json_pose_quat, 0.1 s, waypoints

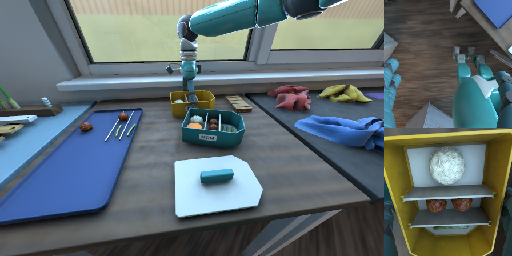R 535 -423 49, -1 0 -100, 81 -59 -1, 126, tips 0 -79 143, 12 78 145, -12 78 145. L 298 239 424, 0 0 -100, 0 -100 0, 126, tips 0 75 145, 12 -74 147, -12 -74 147. Base. Head -46 36. Camera 169 -63 266, 57 -58 -58, -72 -70 0
{"right": {"position": [0.535, -0.423, 0.049], "rotation": [0.003, -0.891, -0.453, 0.005], "gripper": 0.126, "thumb": [0.000, -0.079, 0.143], "index": [0.012, 0.078, 0.145], "middle": [-0.012, 0.078, 0.145]}, "left": {"position": [0.298, 0.239, 0.424], "rotation": [0.001, -1.000, 0.000, -0.001], "gripper": 0.126, "thumb": [0.000, 0.075, 0.145], "index": [0.012, -0.074, 0.147], "middle": [-0.012, -0.074, 0.147]}, "base": [0.000, 0.000, 0.000], "head": [-0.799, 0.622]}

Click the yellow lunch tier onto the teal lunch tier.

{"right": {"position": [0.535, -0.423, 0.050], "rotation": [-0.003, -0.891, -0.453, 0.007], "thumb": [0.000, -0.069, 0.145], "index": [0.012, 0.069, 0.147], "middle": [-0.012, 0.068, 0.147]}, "left": {"rotation": [-0.001, -1.000, 0.000, 0.000]}, "base": [0.000, 0.000, -0.001], "head": [-0.793, 0.622]}
